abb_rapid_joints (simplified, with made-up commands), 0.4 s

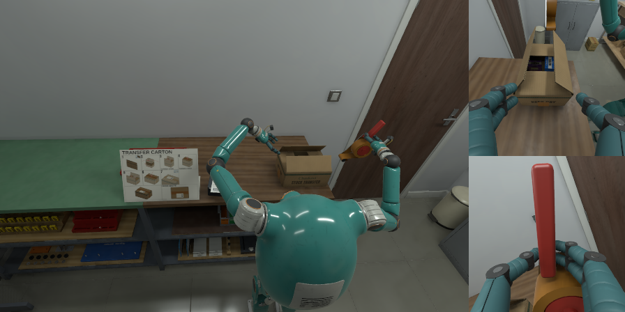R joints 20 46 34 112 50 -54 114, 539 -512 334, 100 -2 -6, -4 -91 -41, 15, tips 0 -16 145, 12 17 146, -12 16 146. L joints 81 44 -45 74 113 -74 43, 548 15 258, -1 -77 -64, -100 1 0, 92, tips 0 55 145, 12 -54 147, -12 -54 147. Torso joints 485. Base. Camera -532 366 1135, 75 -8 -66, -7 -100 4
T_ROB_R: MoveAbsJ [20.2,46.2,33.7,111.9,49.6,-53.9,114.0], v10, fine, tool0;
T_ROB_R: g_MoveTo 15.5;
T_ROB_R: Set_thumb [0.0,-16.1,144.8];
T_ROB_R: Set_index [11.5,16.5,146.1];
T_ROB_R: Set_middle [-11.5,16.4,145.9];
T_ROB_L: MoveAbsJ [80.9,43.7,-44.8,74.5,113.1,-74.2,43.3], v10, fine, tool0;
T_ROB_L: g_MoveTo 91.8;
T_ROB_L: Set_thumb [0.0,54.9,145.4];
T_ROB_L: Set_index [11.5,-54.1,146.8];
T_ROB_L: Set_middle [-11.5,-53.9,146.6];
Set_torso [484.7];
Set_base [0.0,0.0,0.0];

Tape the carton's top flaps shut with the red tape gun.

T_ROB_R: MoveAbsJ [19.8,41.9,37.7,101.8,59.1,-50.5,113.7], v200, fine, tool0;
T_ROB_R: g_MoveTo 1.0;
T_ROB_R: Set_thumb [0.0,9.0,131.8];
T_ROB_R: Set_index [11.5,-6.1,135.3];
T_ROB_R: Set_middle [-11.5,-8.4,133.1];
T_ROB_L: MoveAbsJ [81.4,37.4,-47.1,73.5,108.0,-68.8,44.5], v200, fine, tool0;
T_ROB_L: g_MoveTo 92.3;
T_ROB_L: Set_thumb [0.0,55.4,145.2];
T_ROB_L: Set_index [11.5,-54.5,146.8];
T_ROB_L: Set_middle [-11.5,-54.5,146.3];
Set_base [0.1,0.1,0.0];
